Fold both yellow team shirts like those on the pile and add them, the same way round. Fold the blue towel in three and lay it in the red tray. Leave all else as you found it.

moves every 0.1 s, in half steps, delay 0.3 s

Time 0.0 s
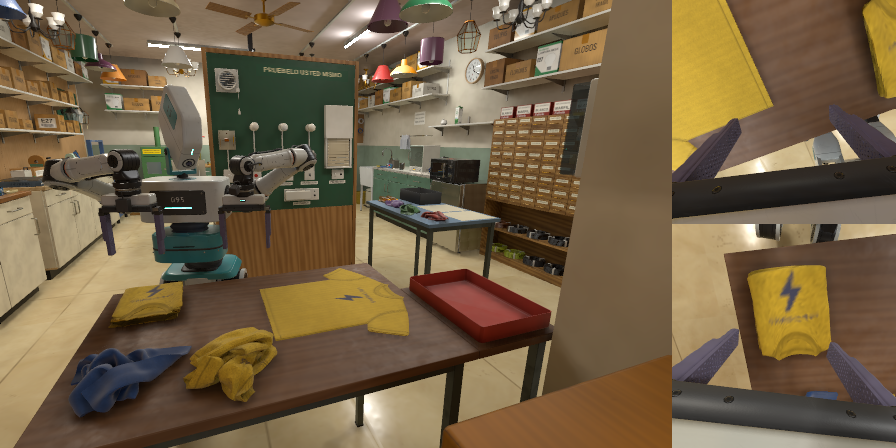C514 R357579484500600500600500509128e289524513 L430584515500600500400500490128e472513577

hold
B500500502
B500500506
B500500513
B500500520
B500500527
R502500501 L502500501 B500500533
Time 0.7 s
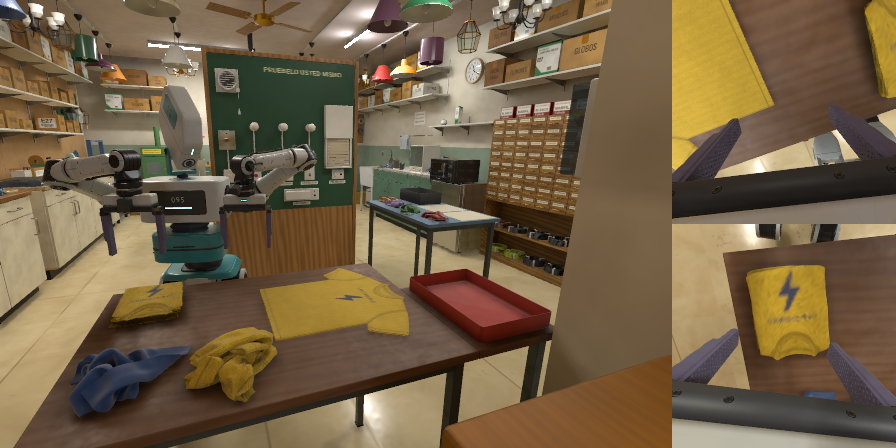C514 R360579484500600500599500511128e291524512 L432584517500600500401500488128e473513579

B500500538
B500500544
B500500550
B500500555
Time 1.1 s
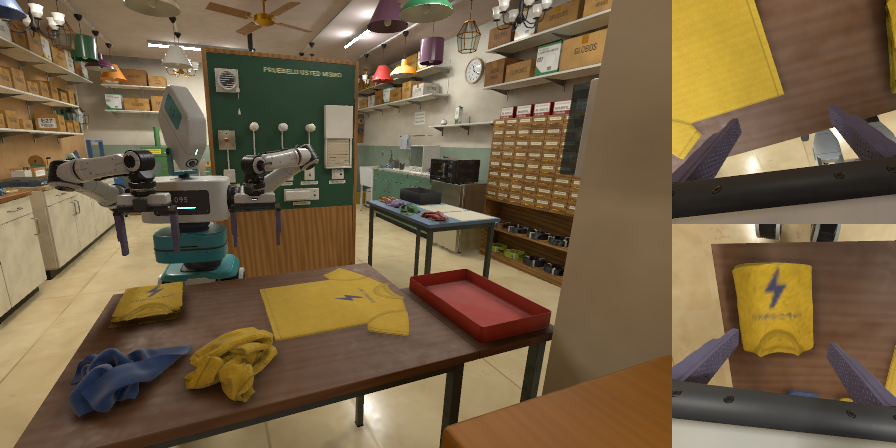C514 R369579485500600500598500519128e297524508 L438584524500600500402500480128e474513588

R502500501 L499500502 B500500560
B500500565
B500500569
L502500501 B500500572
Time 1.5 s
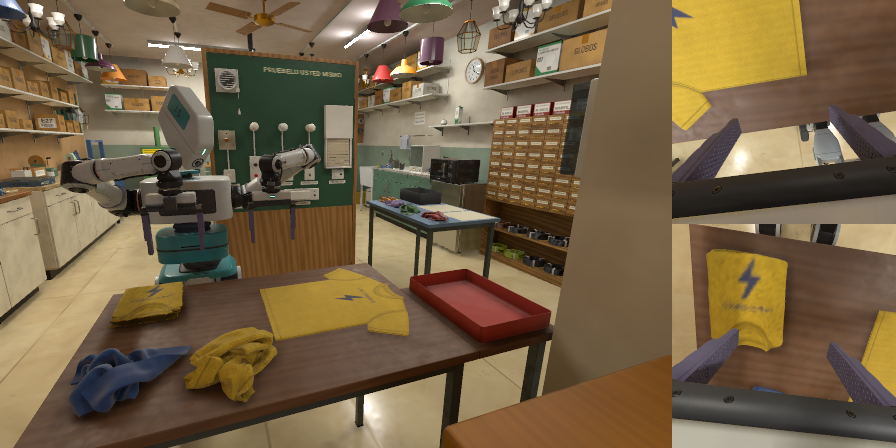C514 R390579491500600500593500537128e316524500 L451584541500600500407500463128e474513612

B500500575
B500500578
B500500581
B500500583
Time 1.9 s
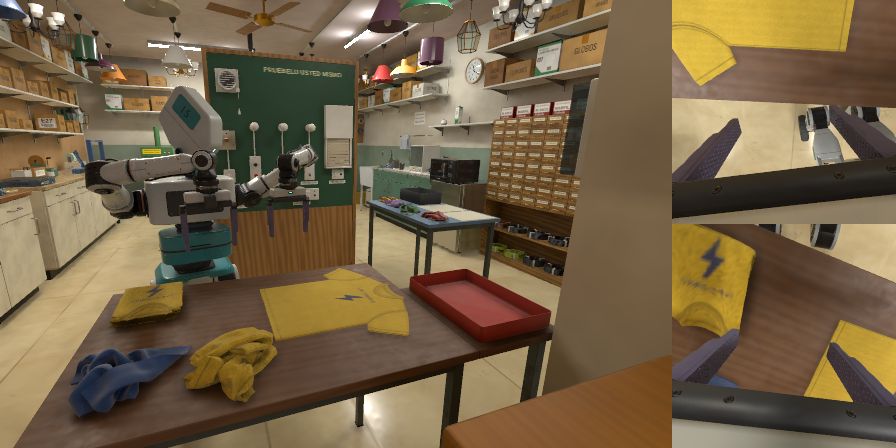C514 R413579502500600500583500556128e339524495 L462584565500600500417500444128e469513639

B500500584
B500500584
B500500584
B500500584
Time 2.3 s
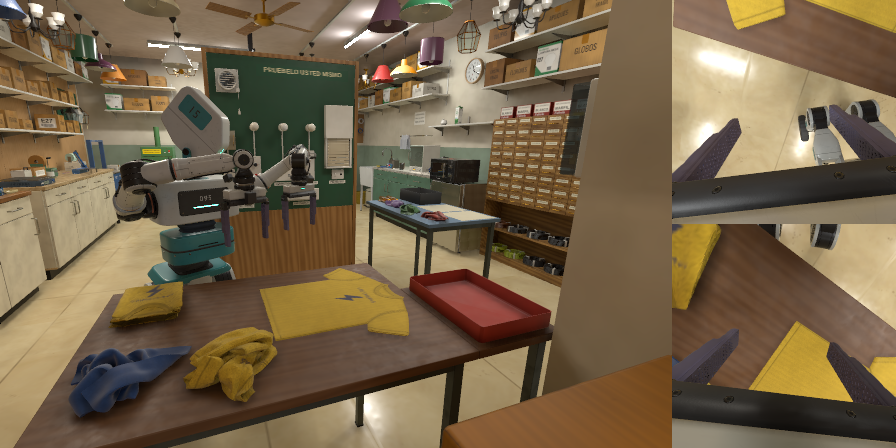C514 R436579521500600500566500575128e366524496 L467584594500600500434500425128e456513668

B500500583
B500500582
B500500580
B500500578
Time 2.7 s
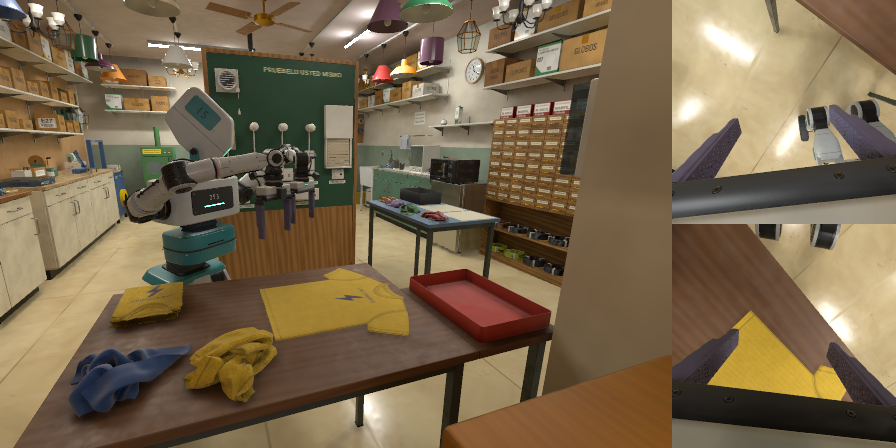C514 R453579546500600500545500589128e393524504 L466584624500600500455500411128e436513693

B500500575
B500500572
B500500568
B500500564
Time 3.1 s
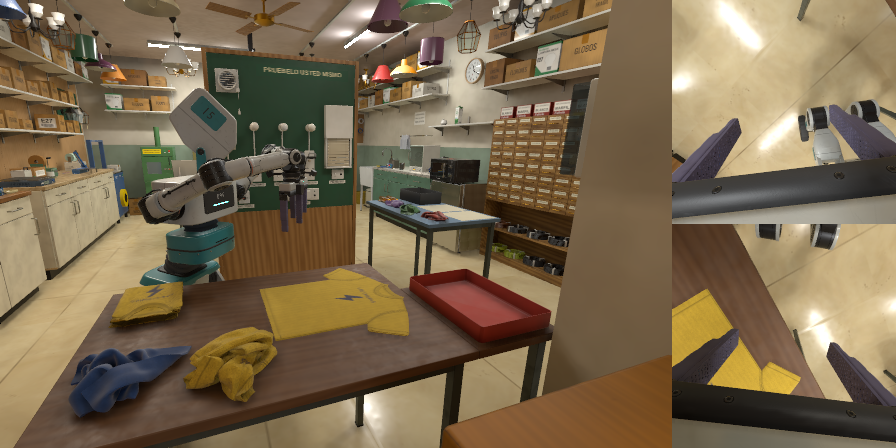C514 R464579572500600500523500597128e414524517 L457584651500600500477500403128e412513711

B500500559
B500500554
B500500549
L501500498 B500500543
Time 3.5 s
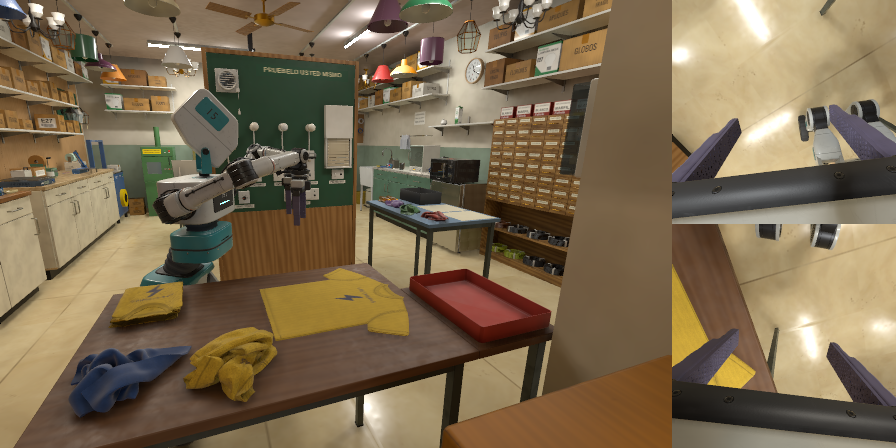C514 R467579595500600500503500600128e430524531 L445584671500600500497500400128e389513721

B500500537
R501500498 B500500531
B500500525
B500500519
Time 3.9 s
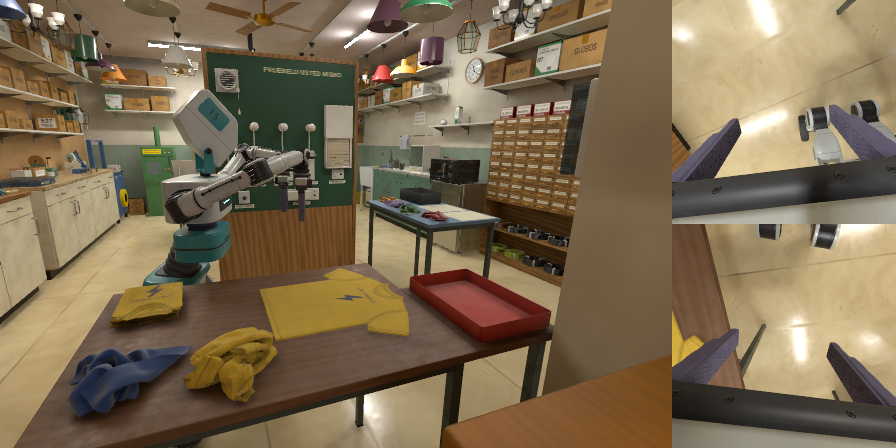C514 R467579611500600500490500599128e438524543 L435584683500600500510500401128e373513725

B500500512
R501500498 L501500498
B505500501
B515500500
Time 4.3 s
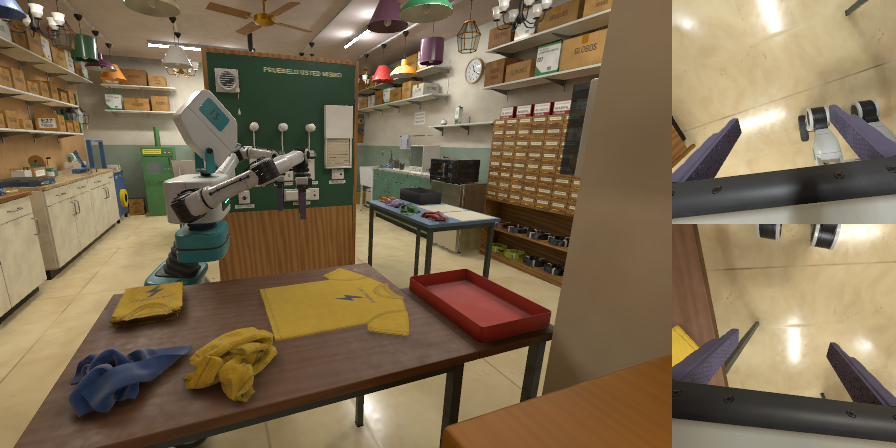C514 R466579618500600500484500599128e442524548 L430584688500600500516500401128e365513726

B528500500
B540500500
B550500500
B557500500
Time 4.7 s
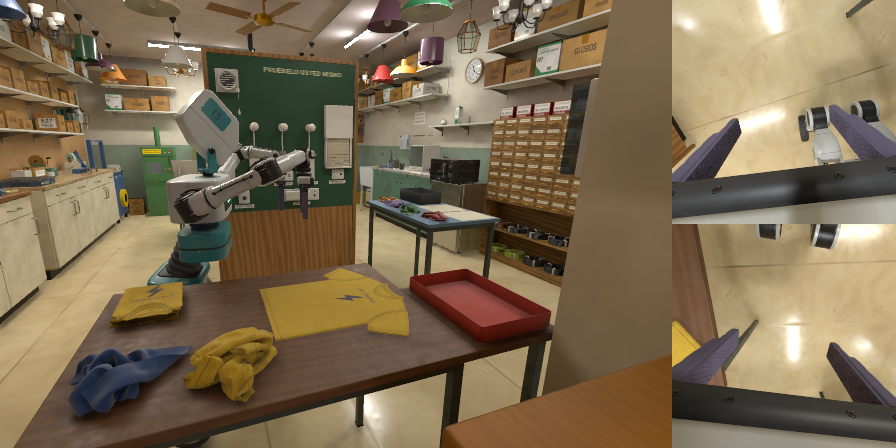C514 R472579619500600500484500599128e448524549 L436584689500600500516500401128e371513727

B562500500
B564500500
B563500500
B559500500
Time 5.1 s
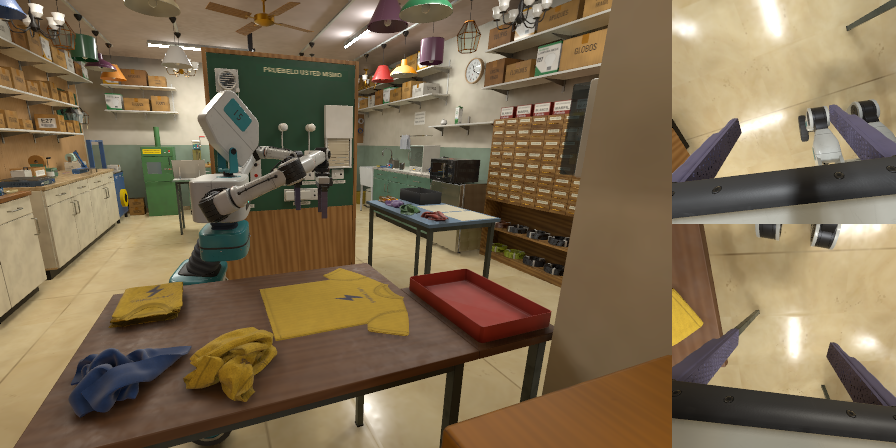C514 R492579622500600500484500599128e465524552 L456584692500600500516500401128e388513730

B553500500
B545500500
B535500500
B523500500
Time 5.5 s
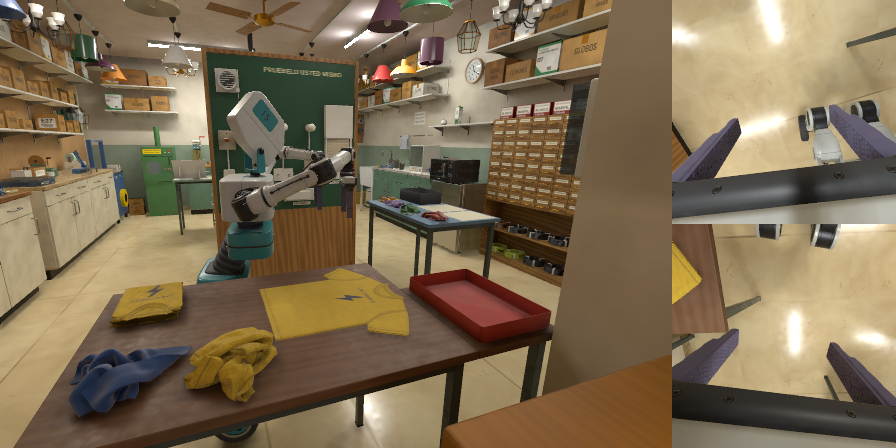C514 R522579627500600500484500599128e497524557 L486584697500600500516500401128e421513735

B510500500
B502500497
B499500491
B500500483
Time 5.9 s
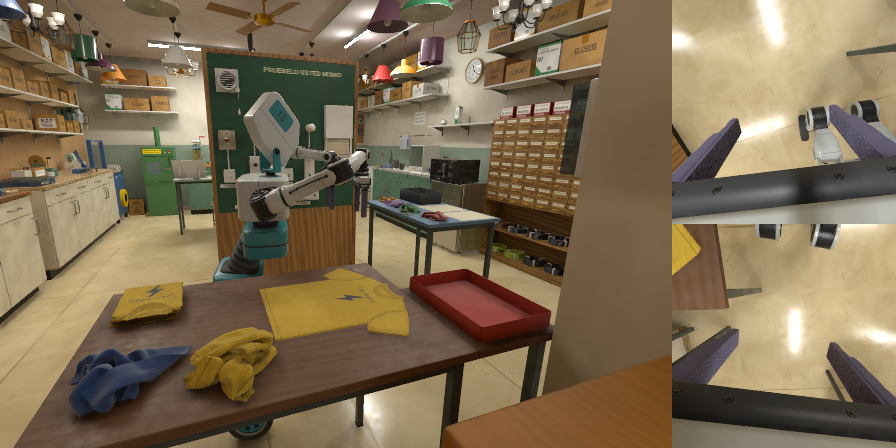C514 R533579629500600500484500599128e508524559 L497584699500600500516500401128e432513737

B502500475
R501500498 L503500499 B504500468
B504500461
R501500498 B504500454
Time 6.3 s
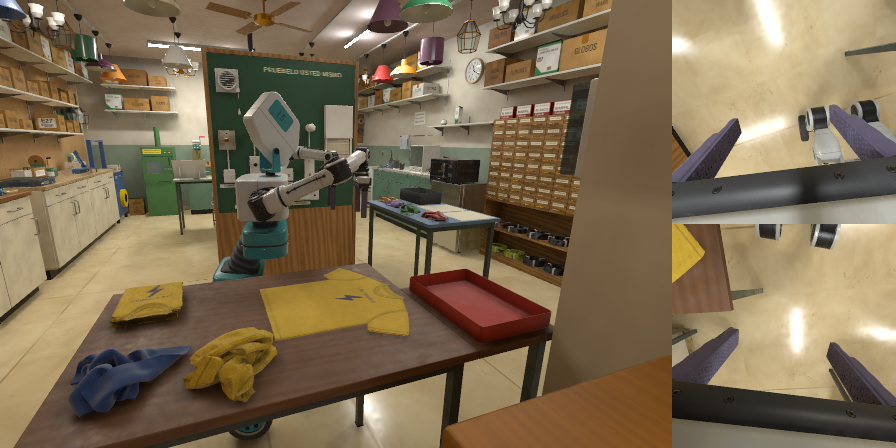C514 R533579625500600500487500599128e507524556 L499584696500600500513500401128e435513737

B504500448
B505500442
B505500437
L501500498 B505500432
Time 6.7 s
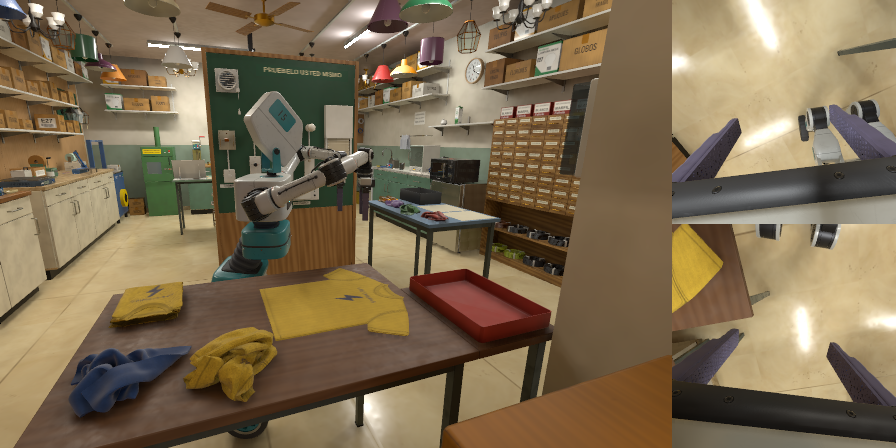C514 R535579607500600500502500600128e499524543 L513584683500600500498500400128e456513732

R499500497 B506499428
B506499424
B506499421
B506500419
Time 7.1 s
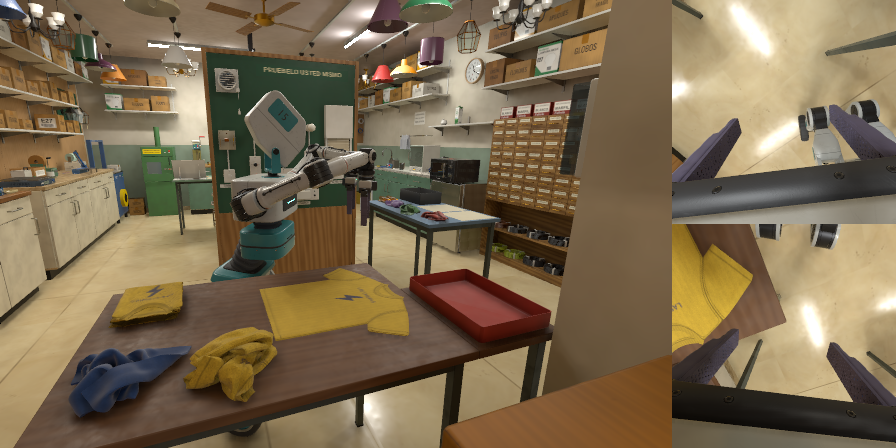C514 R534579586500600500520500598128e489524531 L525584665500600500481500402128e475512725

B506500418
B506500417
B507499417
B507499417
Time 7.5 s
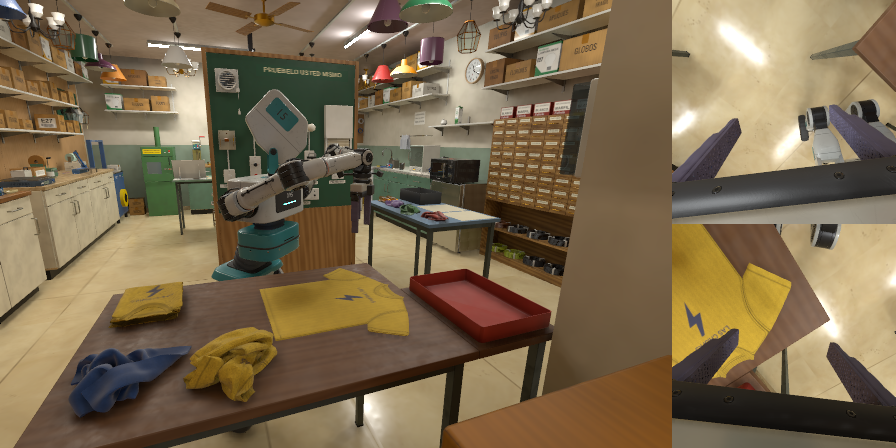C514 R526579555500600500545500589128e465524513 L538584633500600500455500411128e509512702

B506499419
B506500421
B506500424
B505500428
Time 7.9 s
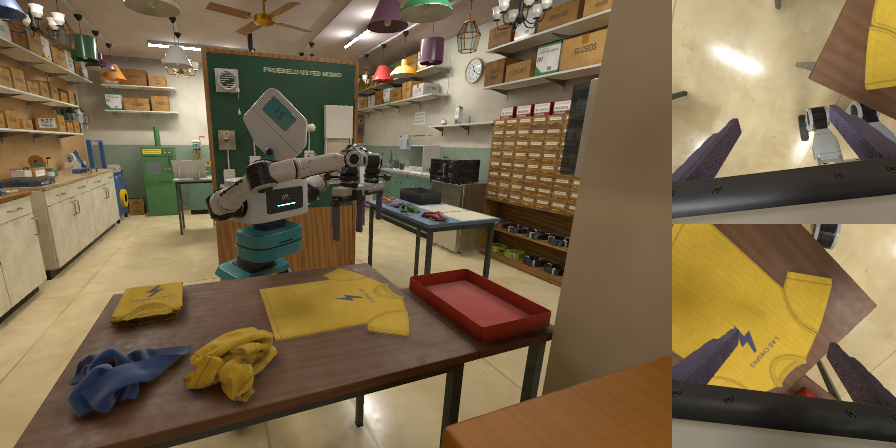C514 R511579529500600500566500575128e441524503 L542584601500600500434500425128e531512675

B505499432
B505500437
B505500442
R502500501 B504500448
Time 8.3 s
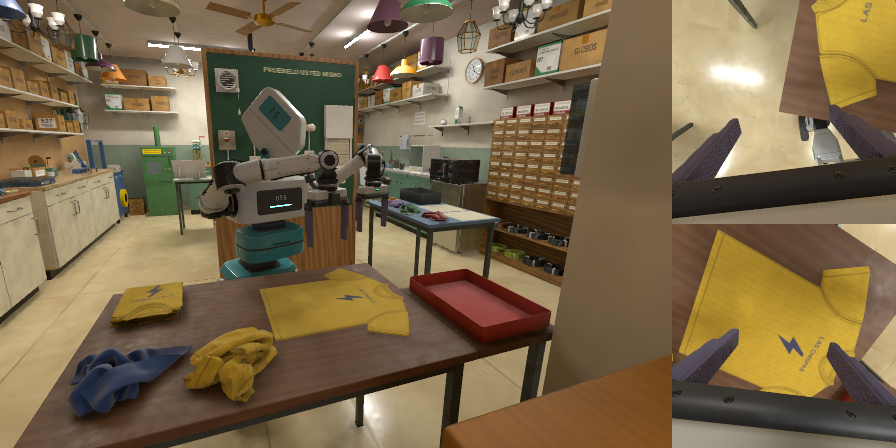C514 R492579510500600500581500559128e419524501 L539584574500600500419500441128e545512649

B503500454
B503500461
R502500501 L501500503 B503500468
R502500501 B502500475
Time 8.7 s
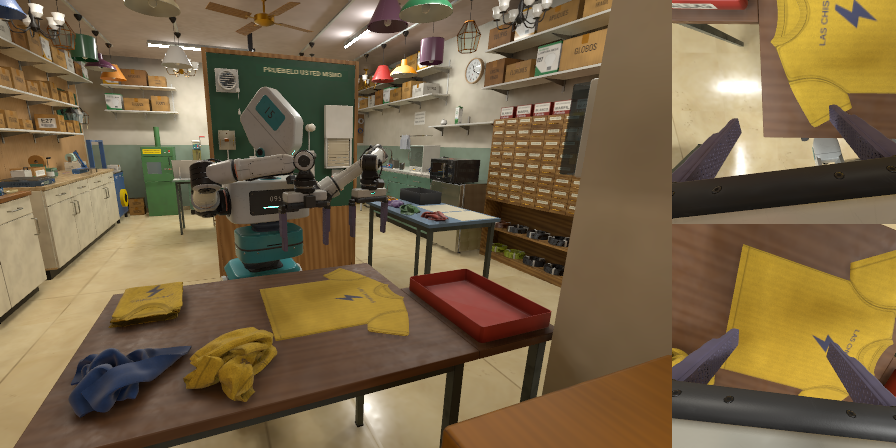C514 R477579499500600500589500545128e403524502 L533584555500600500411500455128e551512628

B501500483
R501500503 B501500491
R502500501 L502500501
hold
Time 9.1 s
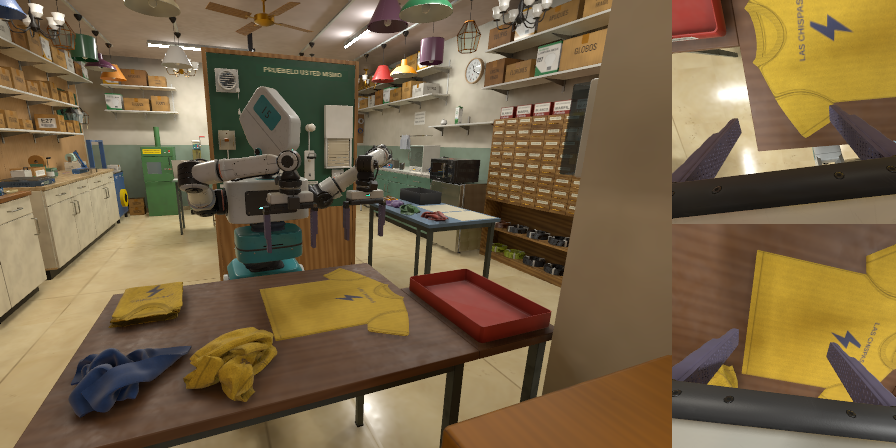C514 R469579495500600500593500537128e395524503 L529584546500600500407500462128e552513617

hold
hold
hold
hold
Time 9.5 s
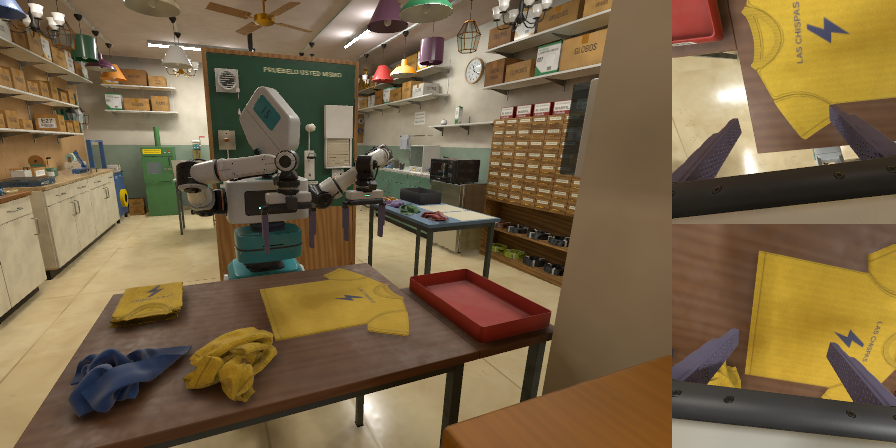C514 R469579495500600500593500537128e395524503 L529584545500600500407500463128e553513617

L504500501
L507498503
L513496505498500499500
L519496507498498499500e499500519
L524496511498498499500e498498523
L527494512496498499500e500502528
